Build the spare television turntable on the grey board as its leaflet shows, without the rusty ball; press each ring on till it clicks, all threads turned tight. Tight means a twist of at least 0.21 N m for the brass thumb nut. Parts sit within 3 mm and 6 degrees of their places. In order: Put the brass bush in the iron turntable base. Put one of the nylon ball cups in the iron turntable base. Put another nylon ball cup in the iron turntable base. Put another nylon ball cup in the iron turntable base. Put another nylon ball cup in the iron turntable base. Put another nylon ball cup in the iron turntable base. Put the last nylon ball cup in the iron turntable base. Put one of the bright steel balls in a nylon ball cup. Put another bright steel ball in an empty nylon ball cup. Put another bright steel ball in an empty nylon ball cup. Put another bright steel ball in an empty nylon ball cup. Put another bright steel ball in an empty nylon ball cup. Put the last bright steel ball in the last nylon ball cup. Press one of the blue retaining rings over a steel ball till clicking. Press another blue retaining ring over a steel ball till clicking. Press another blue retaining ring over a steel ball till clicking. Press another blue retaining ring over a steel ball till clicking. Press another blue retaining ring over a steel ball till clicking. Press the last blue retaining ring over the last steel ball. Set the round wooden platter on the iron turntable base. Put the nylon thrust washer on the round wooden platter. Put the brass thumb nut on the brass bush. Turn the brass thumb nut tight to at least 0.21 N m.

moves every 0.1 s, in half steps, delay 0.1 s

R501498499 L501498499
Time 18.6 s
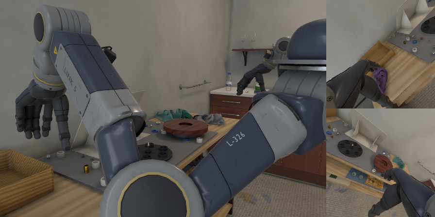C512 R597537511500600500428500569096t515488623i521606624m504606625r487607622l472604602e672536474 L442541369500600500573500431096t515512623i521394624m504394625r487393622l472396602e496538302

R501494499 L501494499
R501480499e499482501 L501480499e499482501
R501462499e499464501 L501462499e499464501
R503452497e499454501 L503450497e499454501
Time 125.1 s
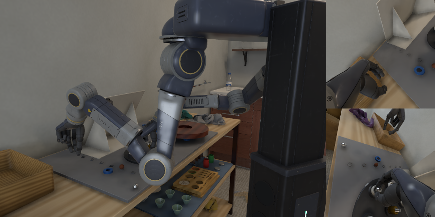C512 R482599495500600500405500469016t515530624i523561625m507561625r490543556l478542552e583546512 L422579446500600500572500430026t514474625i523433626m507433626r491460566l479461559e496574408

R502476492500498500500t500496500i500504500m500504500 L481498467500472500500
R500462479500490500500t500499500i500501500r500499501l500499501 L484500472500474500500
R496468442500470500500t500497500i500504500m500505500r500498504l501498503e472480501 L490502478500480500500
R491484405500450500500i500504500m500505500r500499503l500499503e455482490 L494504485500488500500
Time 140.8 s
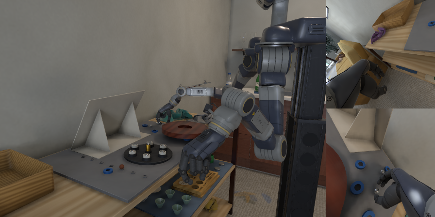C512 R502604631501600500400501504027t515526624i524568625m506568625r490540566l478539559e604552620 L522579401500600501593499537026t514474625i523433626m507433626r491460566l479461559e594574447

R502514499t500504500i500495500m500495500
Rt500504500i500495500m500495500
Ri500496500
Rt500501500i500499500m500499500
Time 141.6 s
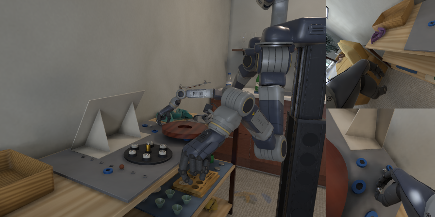C512 R501607630500600500400500504015t516532624i524560625m507562625r490540563l479539557e604553619 L522579401500600501593499537026t514474625i523433626m507433626r491460566l479461559e594574447

R499444492t500507498m499495498r500500497l500500498
R494426462i499497499r500500497l500501498
R489420428t500508498i500497499m500495498r500500497l501501498
R482440399r500501497l501501498
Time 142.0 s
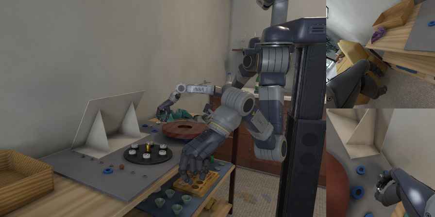C512 R500593623500600500400500504013t516532624i523559625m506561625r490540560l479540554e603550621 L522579401500600500593499537026t514474625i523433626m507433626r491460566l479461559e594574447

R479468383t500509498i500496499m500494498l500501498e467500488
R479488377t500510497r500501498l500501498e460502481
R479496377t500511497e456506474
R478500375t500508498i499497499r500501498l500501499e450506468
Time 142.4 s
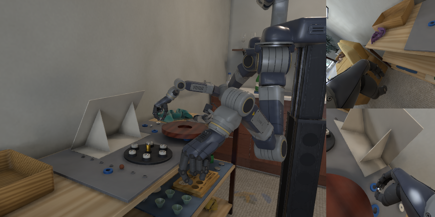C512 R495588600500600500400500504013t516532624i524559625m506561625r490541558l479541552e597551619 L522579401500600500593499537026t514474625i523433626m507433626r491460566l479461559e594574447

R478500375498498501500t500507498i499498499m500495498e445502465
R479498377t500506498r499501499e441498462
R479498378m500496498r499501500e437496455
R479498378r500501501l500499501e435492450
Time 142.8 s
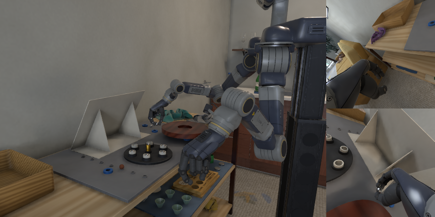C512 R490588569500600500400500503013t515532624i523559625m506561625r490542556l478542551e582551609 L522579401500600500593499537026t514474625i523433626m507433626r491460566l479461559e594574447

R479500378t500507498m500495498e436488445
R481506389e441488441
R484510400r500500499e450490443
R487518420t500509498i500497499l500501499e462492449
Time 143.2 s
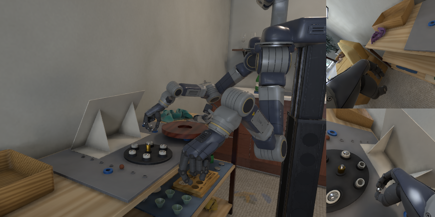C512 R485590547501600500400501503013t515532624i523559625m507561625r490543557l478541552e572549600 L522579401500600501593499537026t514474625i523433626m507433626r491460566l479461559e594574447

R491526440t500508498i500498499
R496528463
R500528481i499498500
R501518496
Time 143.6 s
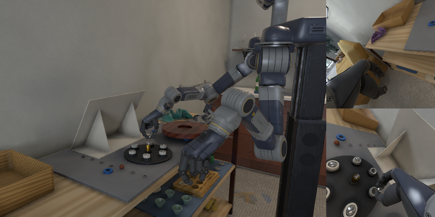C512 R483596534500600500400500503013t515532624i524559625m507561625r490543556l478542551e566549589 L522579401500600501593499537026t514474625i523433626m507433626r491460566l479461559e594574447

R502504499
hold
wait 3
R503500503t499507498
R504500505
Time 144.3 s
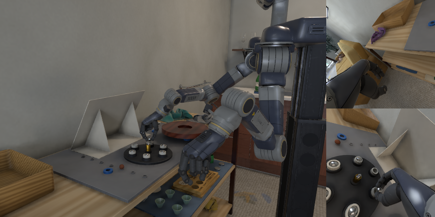C512 R483597534500600500400500503013t515532624i523559625m507561625r490543556l478542551e566549589 L522579401500600501593499537026t514474625i523433626m507433626r491460566l479461559e594574447

R503498503
hold
hold
R503506501
R503512503
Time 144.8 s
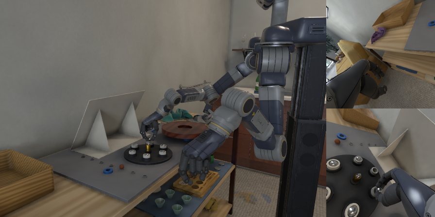C512 R483597535500600500400500503013t515532624i523559625m507561625r490543556l478542551e567549589 L522579401500600501593499537026t514474625i523433626m507433626r491460566l479461559e594574447

R503510503
hold
hold
hold
Rt500503499i500499499m500497499
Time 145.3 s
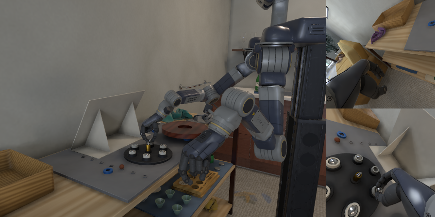C512 R483599535500600500400500503013t515532624i523559625m507561625r490543556l478542551e567550589 L522579401500600501593499537026t514474625i523433626m507433626r491460566l479461559e594574447

Rt500499500i500499500m500499500
R503496501t500499500i500502500m500502500
Rt500498500i500503500m500503500
Rt500497500i500505500m500504500
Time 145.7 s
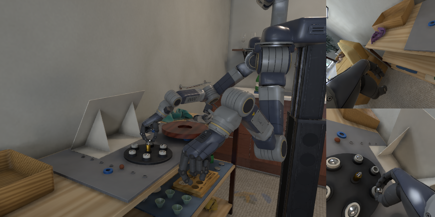C512 R483599535500600500400500503017t515530624i524560625m507562625r490543556l478542551e567550589 L522579401500600501593499537026t514474625i523433626m507433626r491460566l479461559e594574447

Rt500497500i500506500m500504500r500499501l500499501
Rm500503500r500499504l500500503
Ri500503500l500499504
Rr500499507l501498506
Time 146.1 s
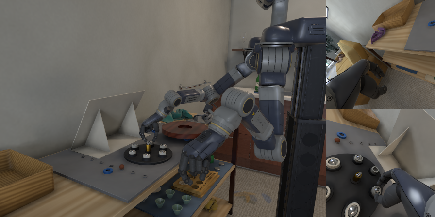C512 R483599535500600500400500503025t515527624i524567625m507567625r490542560l478541554e567550589 L522579401500600501593499537026t514474625i523433626m507433626r491460566l479461559e594574447

R503498501l501498504
R503484503r500499504l500500502
R502460508l500500501
R508450537503494501500t500499500m500501500r500500501e502486533
